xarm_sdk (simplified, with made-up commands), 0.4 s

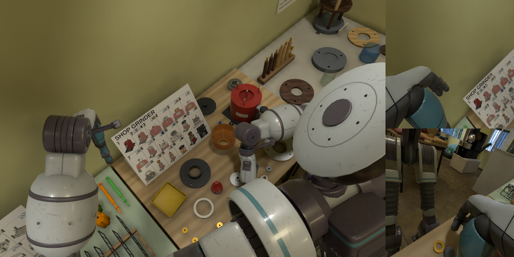R 302 20 46, -15 -14 -98, -71 70 0, 21, tips 24 29 133, 25 87 135, 8 54 93. L 517 480 509, 0 0 -100, -100 0 0, 119, tips 21 14 152, 30 -130 154, 6 -130 154. Base. Camera -4 361 1208, 51 -18 -85, -45 -89 -9
right.set_servo_cartesian([302.2, 20.0, 45.6, 179.8, -11.8, -134.5])
right.set_gripper_position(150)
right.move_thumb(23.9, 29.4, 133.4)
right.move_index(25.2, 87.2, 134.7)
right.move_middle(8.4, 54.4, 93.4)
left.set_servo_cartesian([517.3, 479.8, 509.2, 179.9, -0.1, -90.0])
left.set_gripper_position(850)
left.move_thumb(21.4, 13.5, 151.9)
left.move_index(29.9, -129.6, 153.6)
left.move_middle(5.7, -130.1, 154.5)
base.move(0.0, 0.0, 0.0)

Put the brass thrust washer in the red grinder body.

right.set_servo_cartesian([294.6, 11.0, 27.8, 179.7, -11.7, -134.5])
right.set_gripper_position(151)
right.move_thumb(23.9, 29.9, 132.9)
right.move_index(24.9, 86.5, 134.9)
right.move_middle(8.4, 54.2, 92.8)
left.set_servo_cartesian([517.3, 479.6, 509.2, 180.0, -0.1, -90.0])
base.move(0.1, 0.0, 0.0)
